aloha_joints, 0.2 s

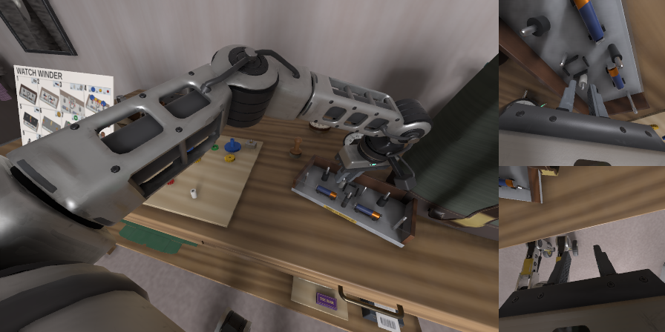R joints 129 73 -109 124 109 -98 42, 329 -291 946, 0 0 -100, 16 -99 0, 44. L joints 101 -8 -113 59 -85 78 99, 544 -37 829, 25 17 -95, -56 83 0, 23. Torso joints 291. Base. Head 27 41. Camera 115 38 1172, 67 34 -66, 45 -89 0
[1.763, -0.134, -1.976, 1.021, -1.489, 1.353, 1.736, 0.21, 2.246, 1.267, -1.908, 2.172, 1.910, -1.719, 0.736, 0.40, 0.291, 0.000, 0.000, 0.000, 0.471, 0.715]

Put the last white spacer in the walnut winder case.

[1.830, -0.107, -1.939, 1.056, -1.458, 1.407, 1.725, 0.21, 2.246, 1.267, -1.907, 2.172, 1.910, -1.719, 0.736, 0.40, 0.291, 0.000, 0.000, 0.000, 0.469, 0.715]
